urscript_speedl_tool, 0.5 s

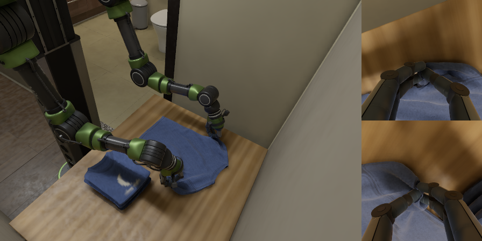R 34 869 459, 0 100 0, -97 -1 -25, 0, tips 0 -9 144, 12 1 145, -12 1 146. L 238 869 730, 9 98 16, 58 8 -81, 0, tips 0 7 145, 12 -2 146, -12 -3 147. Base. Camera 903, 7 73 68, 100 -9 0

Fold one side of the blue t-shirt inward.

speedl(in_tool([0.025, 0.014, -0.012, 0.01, 0.00, -0.10]), a=5) # right
rq_move(255) # right
set_thumb([0.000, 0.000, 0.000]) # right
set_index([0.000, 0.000, 0.000]) # right
set_middle([0.000, 0.000, 0.000]) # right
speedl(in_tool([0.040, 0.000, -0.001, 0.15, 0.24, 0.18]), a=5) # left
rq_move(255) # left
set_thumb([0.000, 0.000, 0.000]) # left
set_index([0.000, 0.000, 0.000]) # left
set_middle([0.000, 0.000, 0.000]) # left
set_base([0.000, 0.000, 0.000])
